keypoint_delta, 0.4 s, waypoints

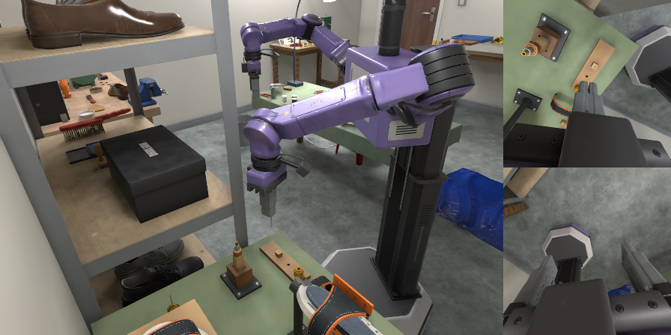R -10 378 1332, 0 100 0, -8 0 100, 94. L 13 483 664, 0 100 0, 59 0 80, 1. Base. Camera 1454, -3 48 88, 100 6 0

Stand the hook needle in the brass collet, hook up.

R499500500 L425466447498499496504500503
